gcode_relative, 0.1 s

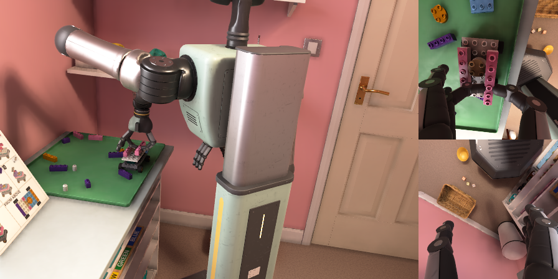R 348 -157 8, 0 0 -100, 0 100 0, 126, tips 0 -75 145, 23 74 147, 0 74 147, -23 74 147. L 420 153 86, 5 4 -100, -63 -77 -6, 10, tips 0 16 129, 23 -78 145, 0 -12 130, -23 -78 145. Base. Camera -818 646 716, 76 -51 -39, -52 -85 9

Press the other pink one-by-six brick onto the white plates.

T2 G91 G1 X0.2 Y0.0 Z-2.3 A0.0 B0.0 C0.0 S0.0
